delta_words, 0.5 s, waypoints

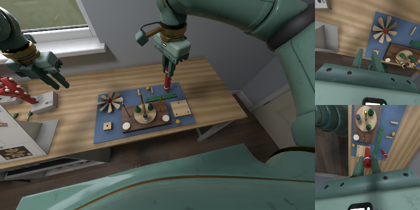R 39 267 309, 0 100 1, -57 -1 82, 20. L -377 310 279, 0 100 0, 98 0 21, 26. Base. Camera 569, 0 85 52, 100 0 0

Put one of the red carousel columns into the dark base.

R left 25 down 2 near 30 tipaway 0 close 20 L right 0 tipaway 0
